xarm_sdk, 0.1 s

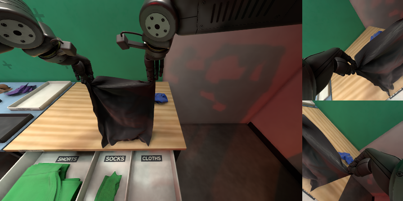R 463 40 513, 0 -1 -100, 98 20 0, 0, tips 9 37 104, 17 37 104, 2 44 108, -10 38 103, -24 40 92. L 440 260 501, 0 0 -100, -100 0 0, 0, tips 16 -42 103, 19 -49 107, 4 -32 101, -10 -38 102, -23 -40 92. Base. Head 5 40. Camera 138 9 684, 76 6 -64, 9 -100 0
right.set_servo_cartesian([463.4, 39.5, 513.3, -179.8, 0.3, 101.3])
right.set_gripper_position(0)
right.move_thumb(8.9, 36.8, 103.6)
right.move_index(17.4, 36.6, 103.5)
right.move_middle(1.8, 43.6, 107.7)
right.move_ring(-10.3, 37.9, 102.5)
right.move_little(-23.6, 39.6, 92.0)
left.set_servo_cartesian([439.9, 260.5, 501.2, 179.8, -0.2, -90.0])
left.set_gripper_position(0)
left.move_thumb(15.6, -42.1, 102.7)
left.move_index(19.5, -48.6, 107.3)
left.move_middle(4.2, -31.6, 101.2)
left.move_ring(-10.3, -37.8, 102.4)
left.move_little(-23.5, -40.0, 91.8)
base.move(0.0, 0.0, 0.0)
head.move(4.9, 40.0)

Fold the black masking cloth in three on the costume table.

right.set_servo_cartesian([482.7, 41.2, 494.7, -180.0, 0.3, 101.3])
right.move_thumb(19.0, 73.7, 78.6)
right.move_index(13.9, 17.6, 91.4)
right.move_middle(5.0, 27.1, 98.5)
right.move_ring(-10.3, 38.5, 102.5)
right.move_little(-23.1, 40.5, 92.0)
left.set_servo_cartesian([459.2, 262.1, 482.3, 180.0, -0.2, -90.0])
left.move_thumb(19.1, -73.5, 79.9)
left.move_index(14.4, -17.7, 91.7)
left.move_middle(5.0, -27.7, 98.6)
left.move_ring(-10.3, -37.7, 102.4)
left.move_little(-23.3, -40.5, 91.8)
base.move(-0.2, 0.0, 0.0)
